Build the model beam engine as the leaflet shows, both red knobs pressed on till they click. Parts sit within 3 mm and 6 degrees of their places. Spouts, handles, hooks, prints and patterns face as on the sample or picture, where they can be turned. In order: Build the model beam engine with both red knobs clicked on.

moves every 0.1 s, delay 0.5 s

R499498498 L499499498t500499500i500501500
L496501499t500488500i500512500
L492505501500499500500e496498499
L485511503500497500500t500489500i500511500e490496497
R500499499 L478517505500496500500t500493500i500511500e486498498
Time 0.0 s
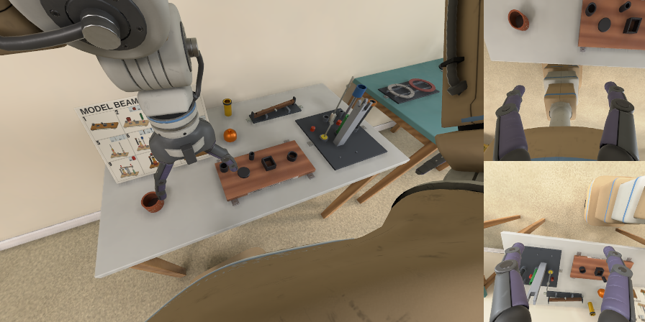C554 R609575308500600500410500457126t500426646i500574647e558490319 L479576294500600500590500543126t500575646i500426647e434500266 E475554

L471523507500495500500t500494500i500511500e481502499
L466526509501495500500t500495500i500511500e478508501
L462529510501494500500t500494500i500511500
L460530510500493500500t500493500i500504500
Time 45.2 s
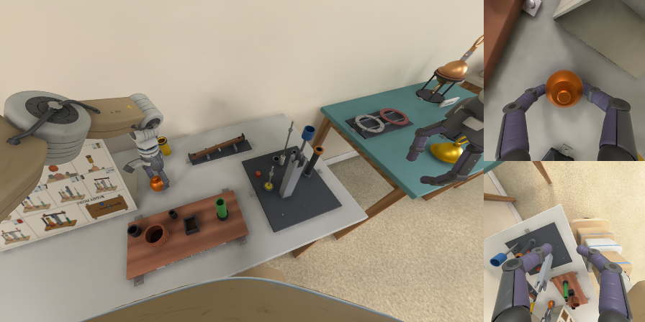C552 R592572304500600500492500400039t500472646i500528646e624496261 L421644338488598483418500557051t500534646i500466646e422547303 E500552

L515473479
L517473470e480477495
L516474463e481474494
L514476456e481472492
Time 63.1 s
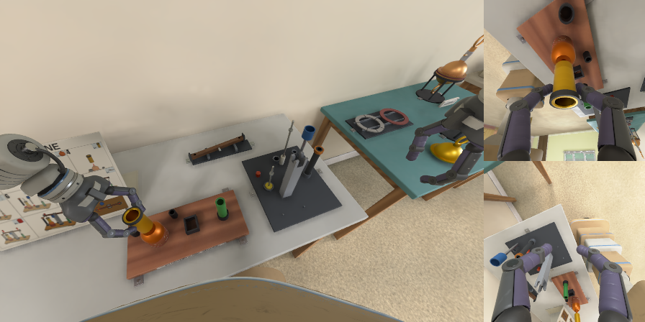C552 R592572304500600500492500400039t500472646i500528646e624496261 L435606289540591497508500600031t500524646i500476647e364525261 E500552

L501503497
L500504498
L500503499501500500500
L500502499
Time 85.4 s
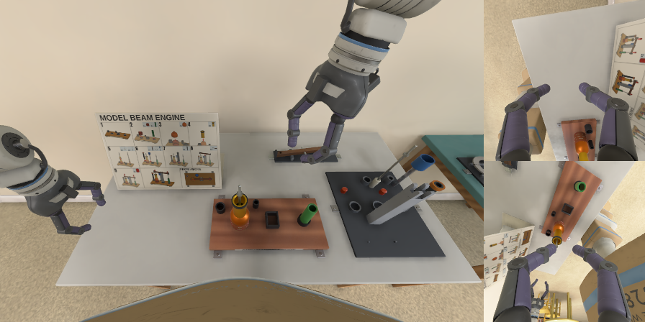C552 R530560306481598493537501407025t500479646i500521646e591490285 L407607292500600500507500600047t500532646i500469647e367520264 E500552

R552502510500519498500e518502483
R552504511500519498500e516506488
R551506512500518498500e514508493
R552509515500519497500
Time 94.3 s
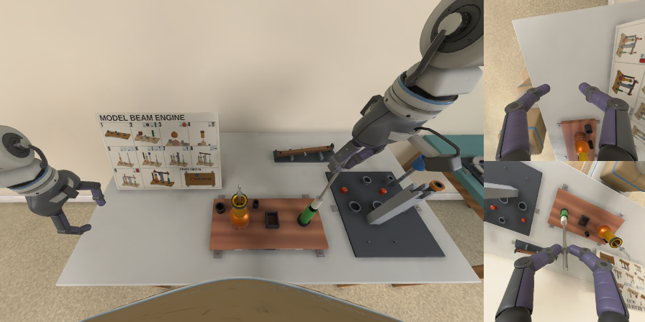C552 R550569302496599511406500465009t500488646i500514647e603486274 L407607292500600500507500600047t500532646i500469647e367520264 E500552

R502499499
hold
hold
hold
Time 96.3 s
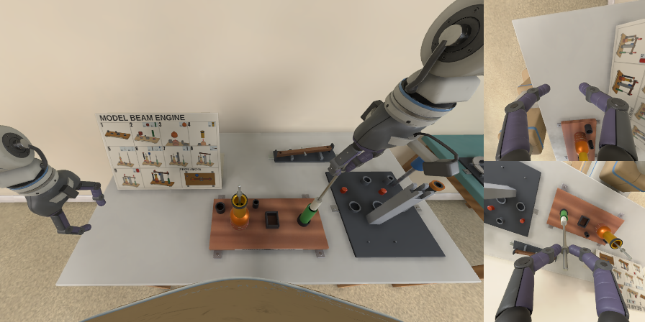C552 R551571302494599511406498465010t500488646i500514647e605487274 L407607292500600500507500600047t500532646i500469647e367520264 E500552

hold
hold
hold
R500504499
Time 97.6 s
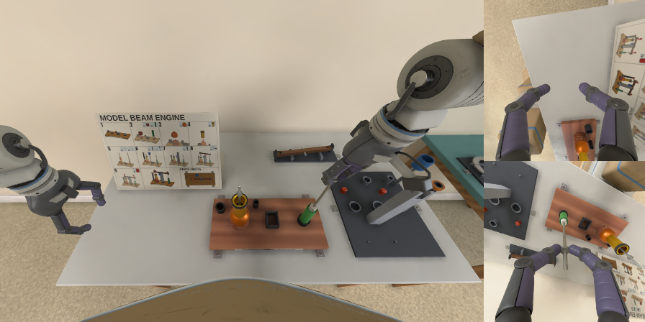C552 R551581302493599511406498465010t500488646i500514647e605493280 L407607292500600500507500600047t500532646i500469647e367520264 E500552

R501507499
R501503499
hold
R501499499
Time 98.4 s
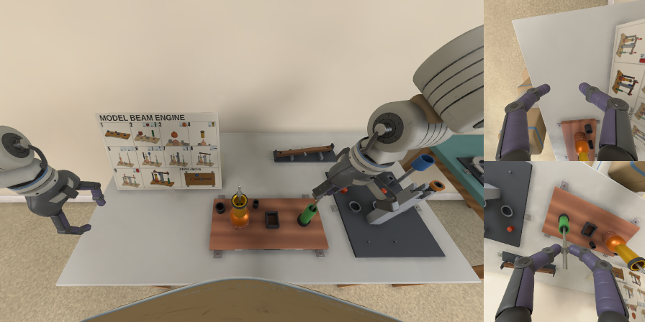C552 R551596301493599511406498465010t500487646i500514647e603502287 L407607292500600500507500600047t500532646i500469647e367520264 E500552

Rt500498500i500502500
Rt500496500i500504500
Rt500489500i500510500
Rt500485500i500514500
Ri500511500
Rt500494500
hold
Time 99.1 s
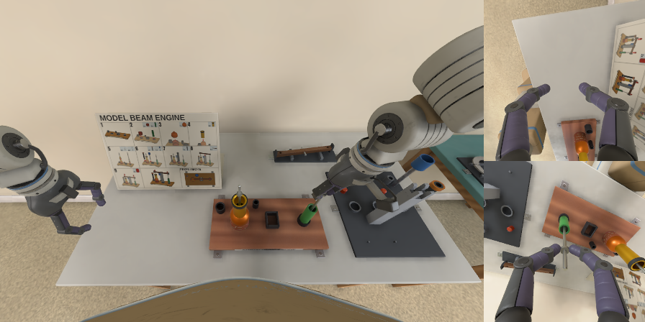C552 R551596302493599511406498465013t500486646i500515647e603502287 L407607292500600500507500600047t500532646i500469647e367520264 E500552

hold
hold
hold
R501496499
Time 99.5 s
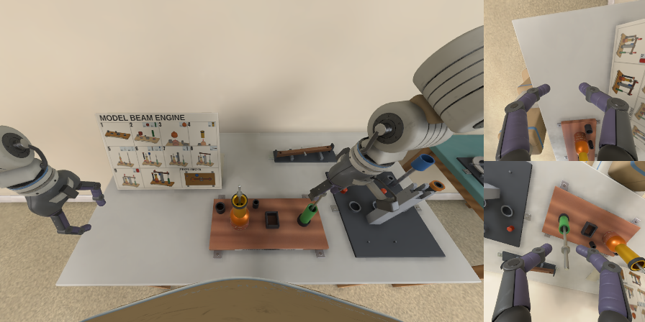C552 R551596302493599511406498465040t500471646i500528647e603502287 L407607292500600500507500600047t500532646i500469647e367520264 E500552

R501492499e499493496
R501485498
R500479498
R500473499499499500500
R502467500499497499500
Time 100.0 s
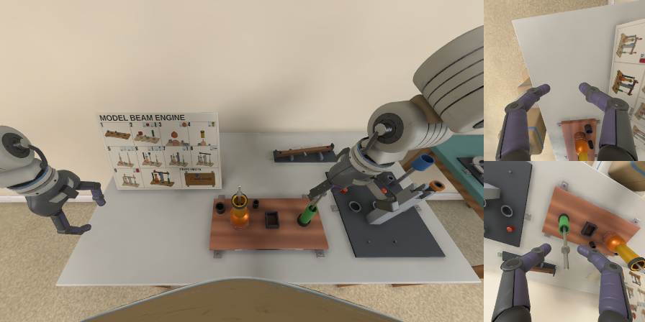C552 R551596302493599511406498465042t500470646i500529647e603502287 L407607292500600500507500600047t500532646i500469647e367520264 E500552

R508463502498493499500
R517462507497488499500
R529469512496485498500e512492481
R540477517496483497500e511495485
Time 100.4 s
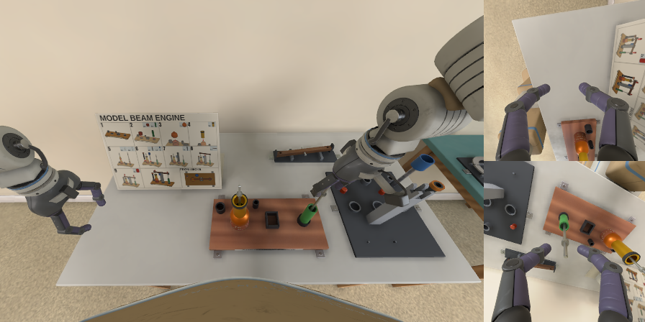C552 R551589301493599511407498465042t500470646i500529647e604498284 L407607292500600500507500600047t500532646i500469647e367520264 E500552

R546487520497482497500e509499490
R549495521497481496500
R550502521497481495500
R549507520497482495500
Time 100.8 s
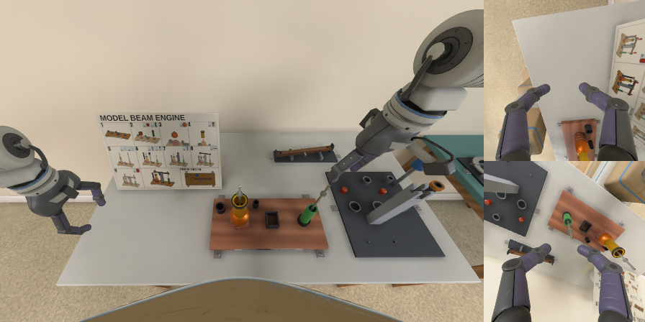C552 R556574304494600507412498452042t500470646i500529647e608492276 L407607292500600500507500600047t500532646i500469647e367520264 E500552

R549512518498482495500
R548516517499482494500
R550519515499481494500
R549521512499481494500e499508508
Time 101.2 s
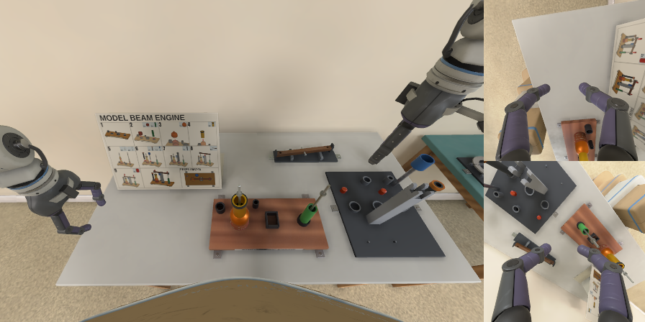C552 R576569313497600500428497431042t500470646i500529647e613491271 L407607292500600500507500600047t500532646i500469647e367520264 E500552

R548522507499481494500
R550523503499481494500
R549523497500482494500
R549523490500481493500
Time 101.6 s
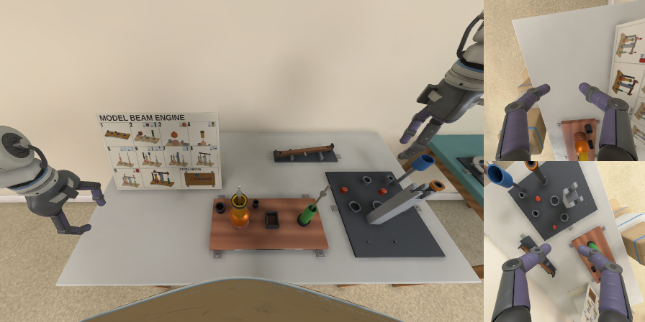C552 R597575321503600496449498414042t500470646i500529647e613494273 L407607292500600500507500600047t500532646i500469647e367520264 E500552

R544521485501482494500
R538521482501484495500
R529520483501486495500
R519519486500489495500
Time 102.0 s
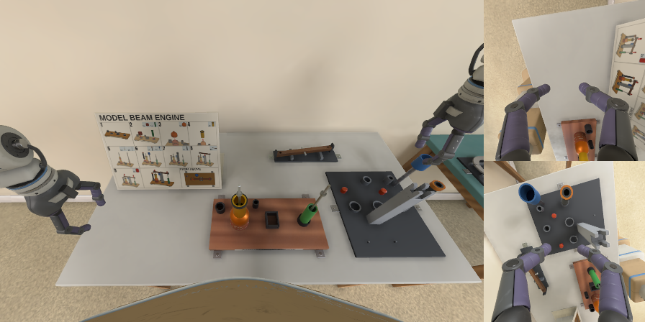C552 R618584324511599495475498403042t500470646i500529647e615498275 L407607292500600500507500600047t500532646i500469647e367520263 E500552

R511516491500492497500
R504513496e506512498
R501508498501498499500e504509500
Re501504501
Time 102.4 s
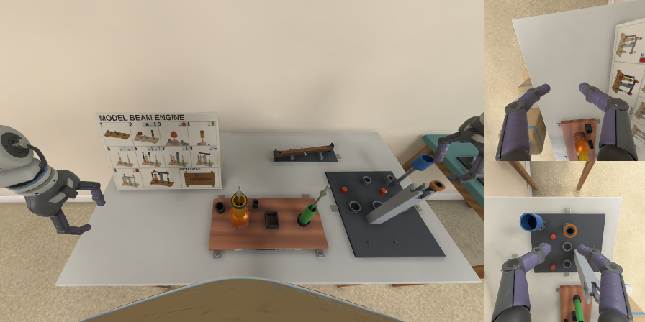C552 R635594318518598500500500400042t500470646i500529647e626507269 L407607292500600500507500600047t500532646i500469647e366520263 E500552

R499499498
R499499498500500500500
hold
hold
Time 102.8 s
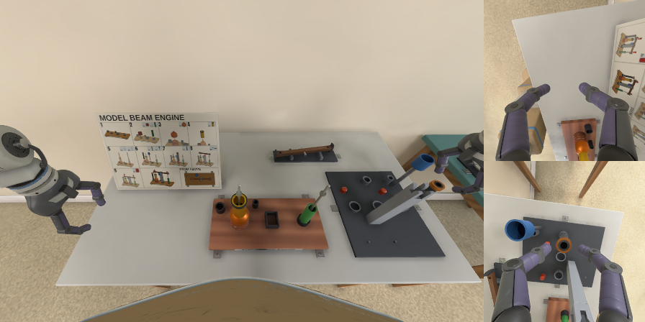C552 R640601315522598502510500400042t500470646i500529647e631514265 L407607292500600500507500600047t500532646i500469647e366520264 E500552

hold
R499498499
hold
hold
hold
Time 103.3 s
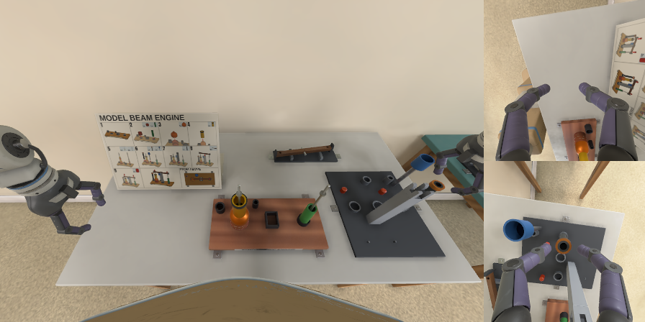C552 R640602315522597502510500401042t500470646i500529647e632515264 L407607292500600500507500600047t500532646i500469647e366520264 E500552

hold
hold
R499498499
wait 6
R499501499
R500504499
R500508499e501510504
R500512499
R500512499
R500508499
R499505499
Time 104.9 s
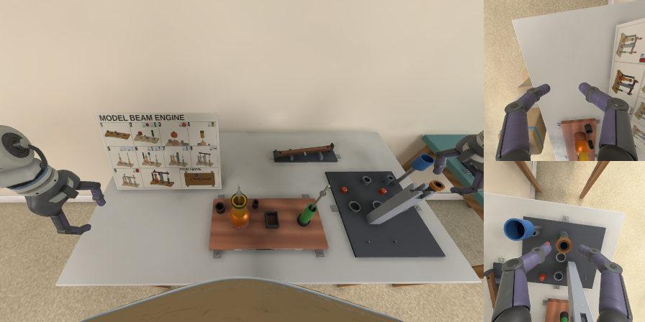C552 R639602315522597502510500401042t500470646i500529647e632515265 L407607292500600500507500600047t500532646i500469647e366520264 E500552

hold
R500500499
R500499499
hold
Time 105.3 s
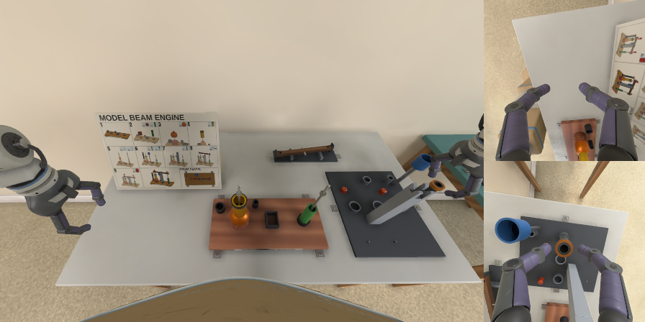C552 R640607315522597502510500401042t500470646i500529647e632518265 L407607292500600500507500600047t500532646i500469647e366520264 E500552

hold
Rt500506500i500495500
hold
Rt500506500i500495500
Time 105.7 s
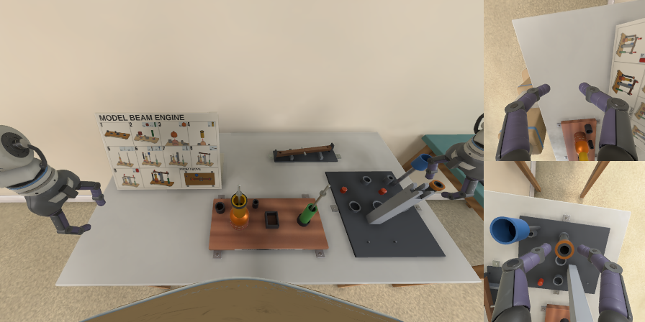C552 R640608315522597502510500401042t500470646i500529647e633519266 L407607292500600500507500600047t500532646i500469647e366520264 E500552

Rt500506500i500494500
Rt500506500i500495500
Rt500503500i500498500
Rt500505498i500493498
Rt500509496i500485495
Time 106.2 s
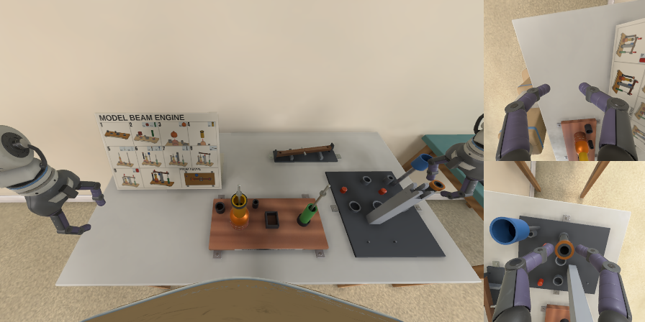C552 R640608315522597502510500401033t500475646i500525647e633519266 L407607292500600500507500600047t500532646i500469647e366520264 E500552

Rt500512495i500480493
Ri500481493
Rt500512496i500481493
hold
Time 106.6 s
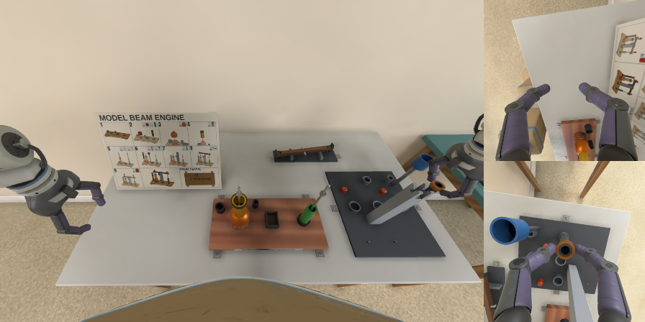C552 R640608315522597502510500401028t500479647i500523647e633519266 L407607292500600500507500600047t500532646i500469647e366520264 E500552

hold
R499494499
R499488499
R500482498500499500500
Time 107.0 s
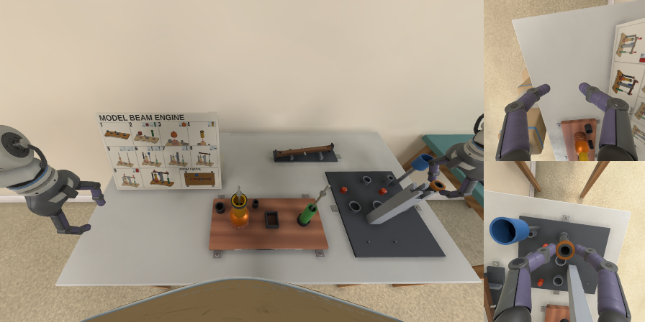C552 R640609315522597502510500401025t500480646i500522647e633519266 L407607292500600500507500600047t500532646i500469647e366520264 E500552

R499477498500497500500
R495473498500494500500
R491471499500489500500
R485470499499486500500
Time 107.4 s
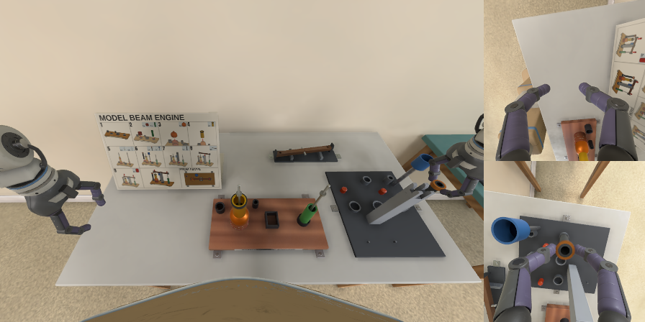C552 R639607315522597502510500401025t500480646i500522647e633519265 L407607292500600500507500600047t500532646i500469647e366520264 E500552

R477471499499484500500
R469473499500483500500
R464477499500483500500
R461481499500483500500
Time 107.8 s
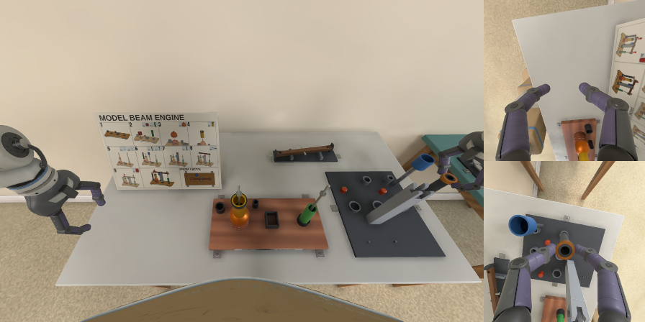C552 R638597315522597504517501402025t500480646i500522647e633516263 L407607292500600500507500600047t500532646i500469647e366520264 E500552

R460484500500483500500e488483507
R459486500499483501500e486482509
R458487500499482501500
R460489500500483501500
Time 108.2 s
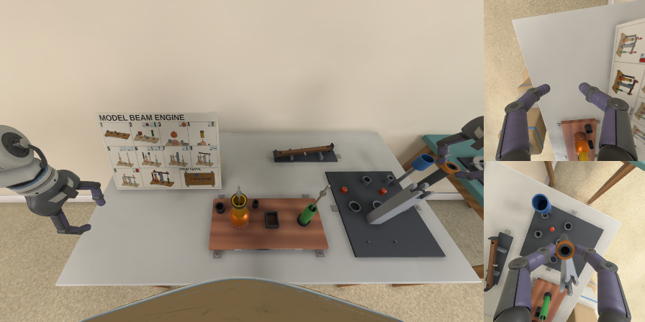C552 R627586315521597510541500409025t500480646i500522647e632509261 L407607292500600500507500600047t500532646i500469647e366520264 E500552

R461489501500482501500
R461490501500482501500
R460491501500483501500
R459491502500483501500e479486511
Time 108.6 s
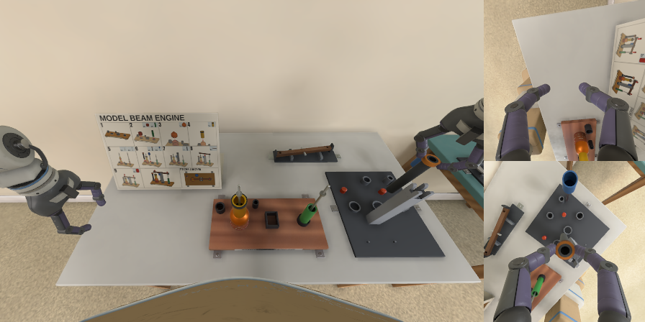C552 R610580316518597514563500422025t500480646i500522647e627502263 L407607293500600500507500600047t500532646i500469647e367520264 E500552

R459492502500483501500
R458492502500482501500
R459493501500482501500
R458494502500482501500
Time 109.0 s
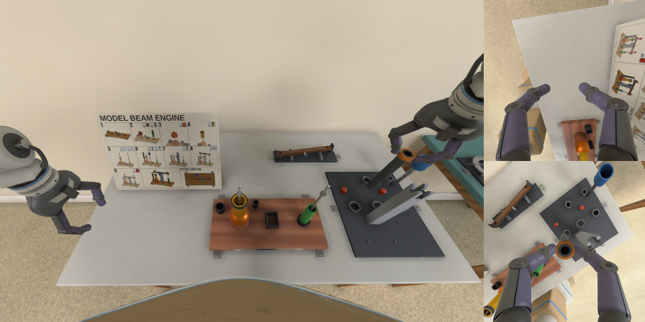C552 R592576317513597519582500442025t500480646i500522647e621497267 L407607292500600500507500600047t500532646i500469647e367520264 E500552

R461496502500483500500
R461497501500483501500
R460498500500482501500e475495511
R460498500500482501500
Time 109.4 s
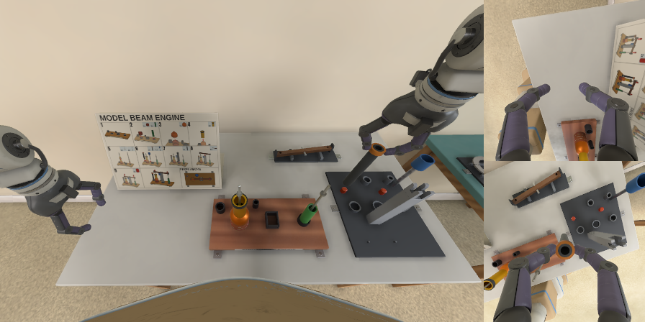C552 R574573318508597521594500465025t500480646i500522647e612491272 L407607292500600500507500600047t500532646i500469647e367520264 E500552

R459499499500482501500
R460501498500483501500
R460501498500483500500
R460501497500483501500
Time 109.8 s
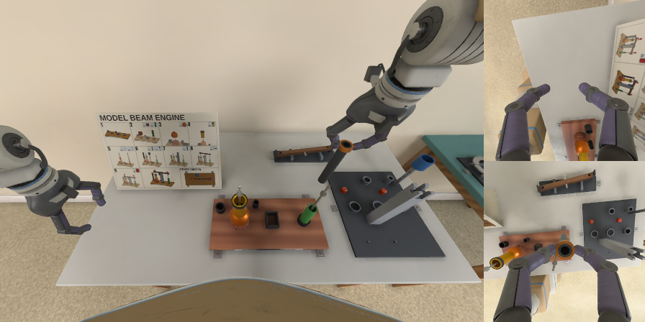C552 R556572319502597522600500491025t500480646i500522647e602488277 L407607292500600500507500600047t500532646i500469647e367520264 E500552

R461503496500482501500
R460503495501482501500
R462504494501483501500e471501505
R461505494500482501500
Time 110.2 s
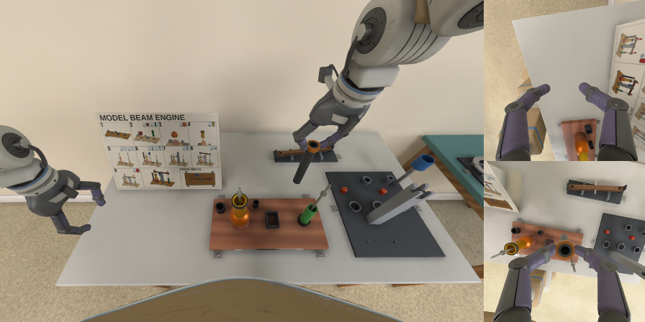C552 R538572319497598522598500518025t500480646i500522647e590487282 L407607292500600500507500600047t500532646i500469647e367520264 E500552

R461506494500482501500
R461507493500483501500
R462509493500483501500
R463512493501483501500
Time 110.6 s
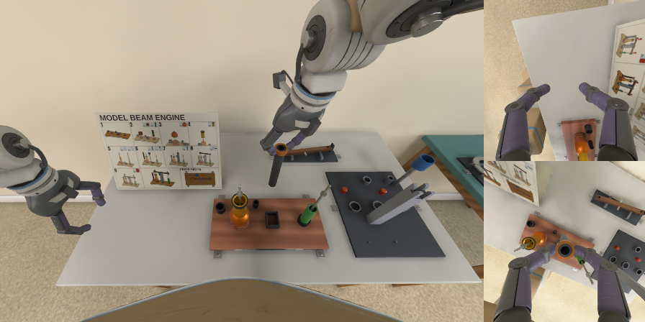C552 R520574317491598520590500543025t500480646i500522647e578488286 L407607292500600500507500600047t500532646i500469647e367520264 E500552

R465515493501483501500
R471517494500484501500
R477520494500485501500
R484520496501487501500
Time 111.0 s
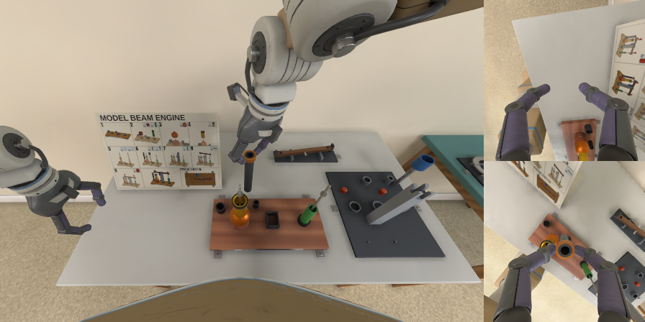C552 R502577315486598516576500565025t500480646i500522647e565490288 L407607292500600500507500600047t500532646i500469647e367520264 E500552

R488520496501489500500e488521508
R494518497500492500500e494523511
R498515498500493501500e498519510
R500510499500495501500e499513506
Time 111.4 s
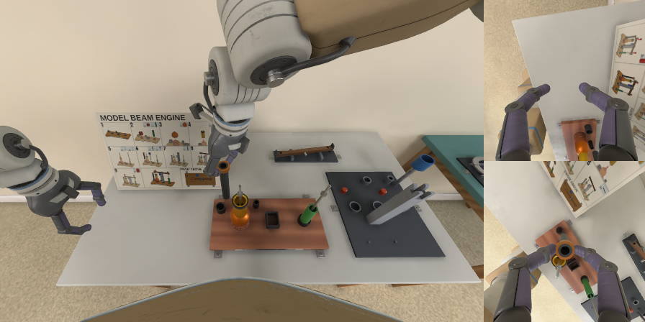C552 R488585313482598512557500582025t500480646i500522647e552495289 L407607292500600500507500600047t500532646i500469647e368520264 E500552

R501507499
R501503499
hold
hold
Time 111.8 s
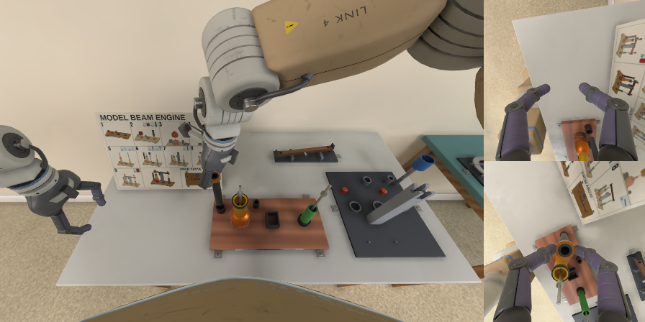C552 R483594311480598510544500590025t500480646i500522647e547503292 L408607292500600500507500600047t500532646i500469647e368520264 E500552

hold
hold
R502499498
R503499498
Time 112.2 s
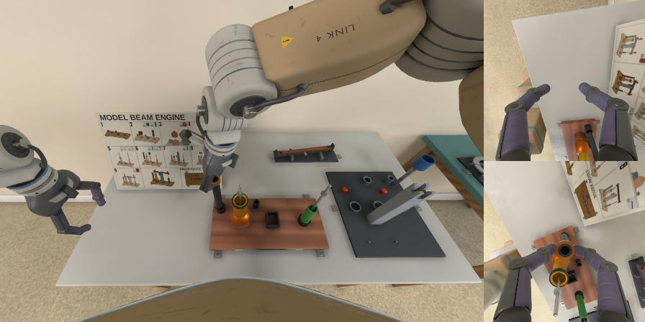C552 R482597311479597509541500591025t500480646i500522647e547506294 L408607292500600500507500600047t500532646i500469647e367520264 E500552

hold
hold
R501498499
hold
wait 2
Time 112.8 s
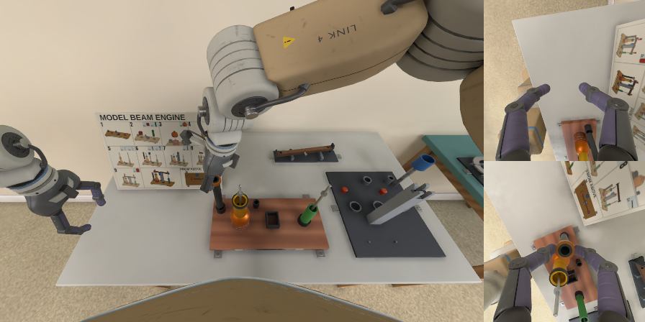C552 R483597311479597509541500591025t500480646i500522647e548506294 L408607292500600500507500600047t500532646i500469647e367520264 E500552

hold
hold
R501500499
R500502499501500499500
